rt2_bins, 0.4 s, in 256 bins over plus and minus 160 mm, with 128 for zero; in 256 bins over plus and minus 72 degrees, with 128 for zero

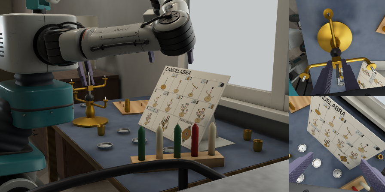R 428 -235 306, 34 19 -92, 48 -88 0, 128. L 333 203 175, 4 -39 -92, 100 9 0, 25. Base. Camera -299 -1094 401, 57 80 -19, 81 -58 0

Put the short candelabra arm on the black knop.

0 128 128 128 128 128 128 0 128 128 113 128 128 128 178 128 128 128
